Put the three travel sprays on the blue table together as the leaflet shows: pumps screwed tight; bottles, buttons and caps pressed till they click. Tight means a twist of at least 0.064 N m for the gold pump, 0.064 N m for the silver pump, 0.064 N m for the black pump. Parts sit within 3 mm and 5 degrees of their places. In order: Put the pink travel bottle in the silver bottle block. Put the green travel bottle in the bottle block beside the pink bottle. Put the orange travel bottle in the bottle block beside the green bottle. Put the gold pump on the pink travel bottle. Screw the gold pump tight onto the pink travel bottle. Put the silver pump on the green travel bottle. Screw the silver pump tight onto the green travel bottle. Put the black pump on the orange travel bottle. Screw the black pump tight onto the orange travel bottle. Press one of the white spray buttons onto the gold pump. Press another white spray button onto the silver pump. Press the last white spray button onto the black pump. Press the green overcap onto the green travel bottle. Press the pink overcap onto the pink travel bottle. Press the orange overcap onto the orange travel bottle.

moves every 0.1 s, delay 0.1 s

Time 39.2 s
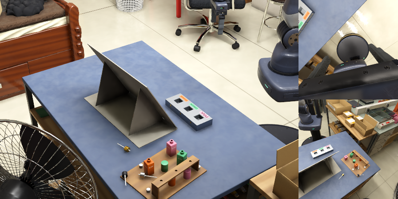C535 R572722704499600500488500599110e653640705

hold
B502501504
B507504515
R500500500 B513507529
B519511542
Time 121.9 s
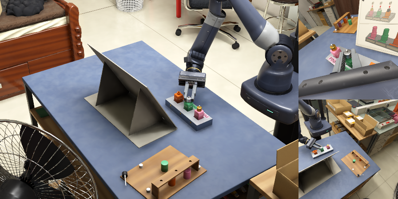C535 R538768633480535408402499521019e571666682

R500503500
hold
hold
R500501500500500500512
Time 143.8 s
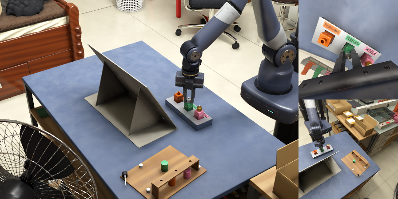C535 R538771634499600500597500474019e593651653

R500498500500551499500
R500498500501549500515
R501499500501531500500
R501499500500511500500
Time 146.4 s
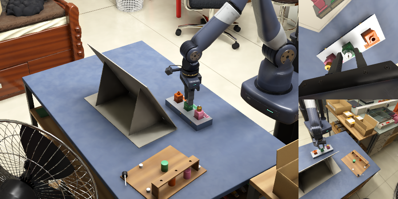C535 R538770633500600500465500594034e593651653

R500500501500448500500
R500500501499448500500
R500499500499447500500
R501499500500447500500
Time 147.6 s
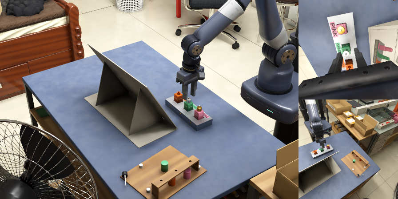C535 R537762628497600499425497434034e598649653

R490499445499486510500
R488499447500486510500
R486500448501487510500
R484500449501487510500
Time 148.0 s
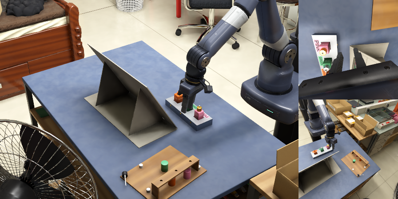C535 R532761604482598498441488420031e597652642

R480499449501486510500
R476499451502487510500
R473499452503487511500
R469499454503487511500
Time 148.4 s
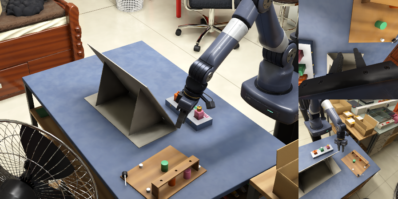C535 R523761581469595497461484410031e593659630

R466498456503487511500
R463498459504487511500
R461499461504488511500
R459500463505488511500
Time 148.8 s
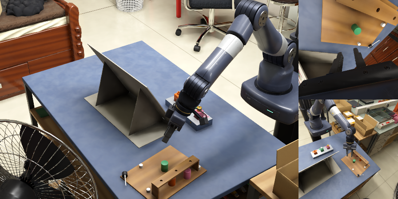C535 R509761561455589495482485403031e587670619

R457502466505488511500
R458512472505488511500
R462523479506489511500
R471529488506491510500
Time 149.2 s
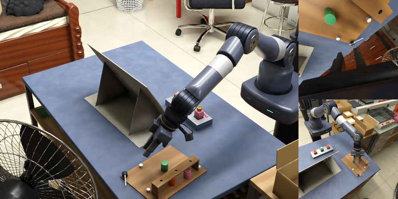C535 R491763546443582493501492400031e579689609

R481527496504493508500
R490516501
R497505503500499502500
hold
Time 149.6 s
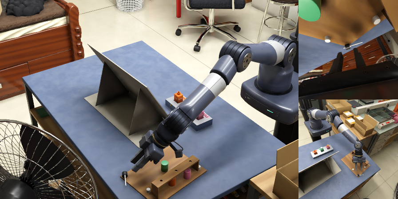C535 R482774542435576492512500401031e575702605

R500499501500500500500
hold
hold
hold
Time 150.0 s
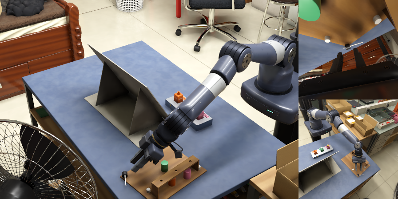C535 R482774542435575492512500401031e575702605

hold
R500499502
R501499503
hold
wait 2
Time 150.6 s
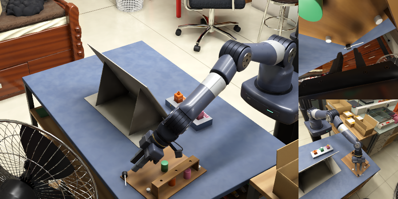C535 R482774543435575492512500401031e575701605

R492508500500501500500
R485517499500502500500
R484520499
R488514499
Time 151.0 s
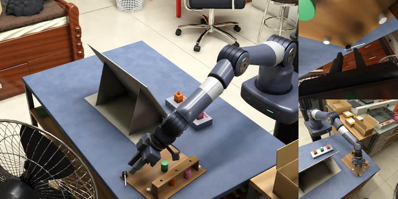C535 R478778542435576493511500401031e573708604

R494506500
hold
hold
R500499501500500500469
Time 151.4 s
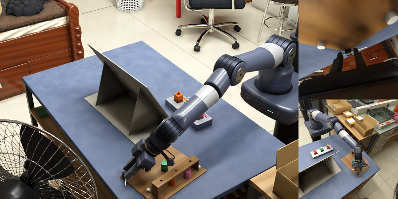C535 R475782542435576493510500401031e571715604

hold
hold
hold
hold
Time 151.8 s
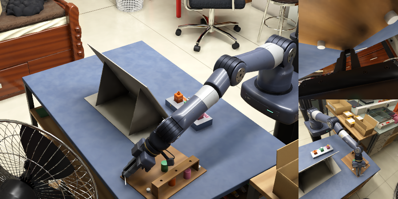C535 R475782542435576493510500401014e571715604

hold
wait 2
R502483501
R506468502501499498500
R520463507502497494500
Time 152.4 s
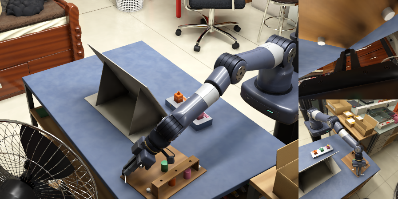C535 R475777542435576493511500401014e571713604

R535470513504496490500
R546478516505495488500
R551490517505495487500
R553497518504495487500
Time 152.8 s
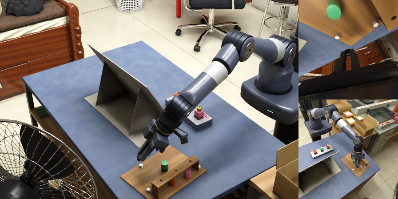C535 R491766547447585494518504402014e577693608

R554499519504494487500
R554500519504494487500
R555501519504494487500
R555501519503494487500
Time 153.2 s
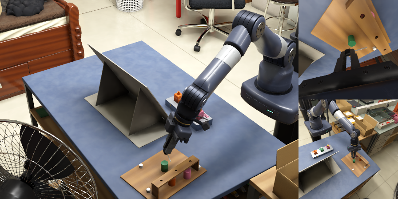C535 R515766554464593495527505404014e585676614

R554501518503494487500
R554503518503493487500
R554507518502493487500
R551515518502494487500
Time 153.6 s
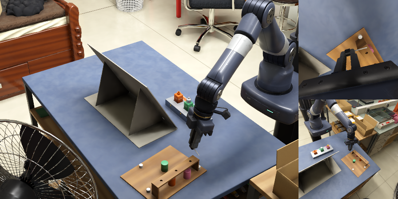C535 R538767562482598496537503407014e593666619

R546523516502494488500
R535526512501494490500
R524524509500496491500
R512514505500498495500
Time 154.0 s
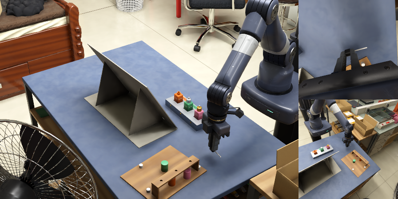C535 R556777567499600497545498411014e596663620

hold
hold
hold
R500504501
R500508501
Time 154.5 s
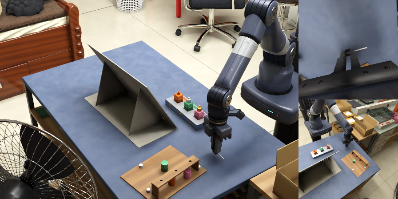C535 R558779568501600497546496411014e595664619

R500509501
R500507501500500500520
R500504501
hold
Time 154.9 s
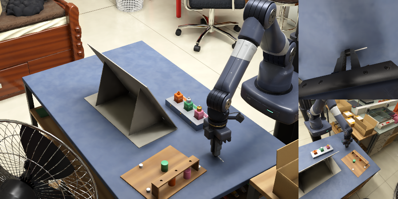C535 R558783568501600497546497411016e594666617

hold
hold
hold
hold
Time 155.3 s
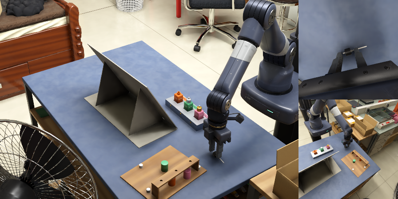C535 R558784568501600497546497411034e594666617

R500499501500518499500
R500499501501537499500
R500500501501543499500
R501500501501544499500
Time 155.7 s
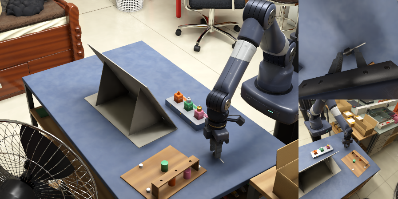C535 R558784568502600497520497402034e594666617

R500499501501544499500
R500499501501544499500
R500499501501545499500
R500498501500541499500
